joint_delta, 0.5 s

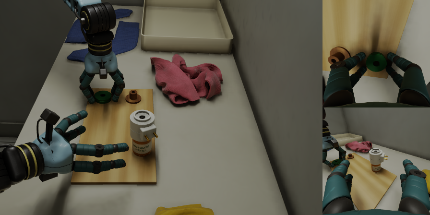R joints -17 8 -8 130 -130 46 -132, 459 -60 111, 71 67 -21, 69 -73 0, 112, tips 19 -66 131, 19 66 131, -19 66 131, -19 -66 131. L joints 75 58 -90 113 -102 82 -113, 425 224 24, 0 0 -100, -98 -20 0, 46, tips 19 31 131, 19 -31 131, -19 -31 131, -19 32 131. Torso joints 650. Camera 561 -605 587, 3 81 -59, 100 0 4

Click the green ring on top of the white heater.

R500500500501500500500499t500501500i500500500m500500500r500500500 L501501501503502502502481t500490501i500510500m500510501r500490500
